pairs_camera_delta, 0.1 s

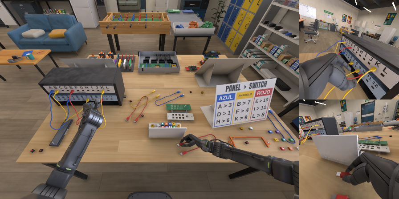R 199 266 714, -73 53 43, -14 -74 66, 3, tips 13 28 105, 14 49 106, 6 37 53, -9 35 48, -18 35 43. L -319 26 703, 15 -22 96, 98 14 -12, 17, tips 12 -18 104, 13 -60 105, 5 -37 62, -8 -34 55, -18 -33 50. Base. Head 0 48. Camera 741, 0 -67 -75

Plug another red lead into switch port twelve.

R: position x=+3 y=-14 z=-25 rotation rx=+0.0 ry=-0.2 rz=+0.1 grip=-3 thumb thumb_x=+2 thumb_y=+16 thumb_z=-5 index index_x=+2 index_y=-16 index_z=-6 middle middle_x=+0 middle_y=+0 middle_z=+0 ring ring_x=+0 ring_y=+0 ring_z=+0 little little_x=+0 little_y=+1 little_z=-1 | L: position x=+46 y=+47 z=-7 rotation rx=-1.4 ry=+3.0 rz=+3.8 grip=-1 thumb thumb_x=+0 thumb_y=+0 thumb_z=+0 index index_x=+0 index_y=+0 index_z=+0 middle middle_x=+0 middle_y=+0 middle_z=+0 ring ring_x=+0 ring_y=+0 ring_z=-1 little little_x=+0 little_y=+0 little_z=+0 | base forward=+0 left=+0 turn_left=+0.0
